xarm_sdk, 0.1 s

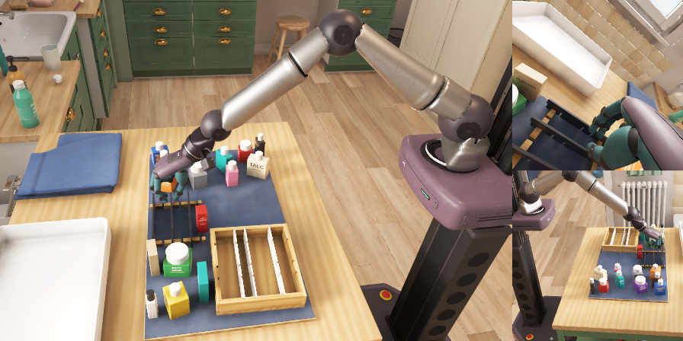R 743 -106 106, 4 0 -100, 100 0 4, 12, tips 15 33 124, 24 60 125, 6 61 125, -10 40 66, -21 39 60. Base. Camera 707 745 872, -17 -76 -63, -98 17 6
arm.set_servo_cartesian([742.9, -106.4, 105.9, 177.4, -0.1, 89.9])
arm.set_gripper_position(108)
arm.move_thumb(14.7, 33.2, 123.8)
arm.move_index(23.7, 60.2, 125.2)
arm.move_middle(6.4, 60.5, 125.0)
arm.move_ring(-10.1, 40.0, 66.2)
arm.move_little(-21.3, 39.0, 59.7)
base.move(0.0, 0.0, 0.0)

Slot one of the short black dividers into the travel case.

arm.set_servo_cartesian([743.1, -106.4, 66.9, 177.4, -0.1, 89.9])
arm.set_gripper_position(109)
arm.move_thumb(14.8, 33.0, 123.8)
arm.move_middle(6.9, 59.8, 124.9)
arm.move_ring(-10.1, 40.1, 66.2)
arm.move_little(-21.0, 38.9, 59.7)
base.move(-0.1, -0.2, 0.0)
